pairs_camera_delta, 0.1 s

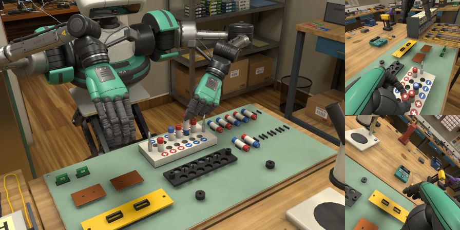R -121 19 762, 3 87 49, 52 40 -75, 96, tips 15 -12 123, 21 106 124, 4 106 125, -13 107 122, -28 104 102. L 44 0 1005, -47 74 47, 11 -48 87, 5, tips 15 -33 124, 16 -61 126, 7 -45 63, -10 -42 56, -22 -42 51. Base. Camera 1475, -3 -87 -49

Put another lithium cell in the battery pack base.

R: position x=+0 y=+0 z=+0 thumb thumb_x=+0 thumb_y=+0 thumb_z=+0 | L: position x=+0 y=+1 z=+2 rotation rx=-0.4 ry=+0.1 rz=-0.2 grip=-5 thumb thumb_x=+1 thumb_y=-11 thumb_z=-3 index index_x=+2 index_y=+11 index_z=-3 ring ring_x=+0 ring_y=+0 ring_z=+0 little little_x=+0 little_y=+0 little_z=+0 | base forward=+0 left=+0 turn_left=+0.0
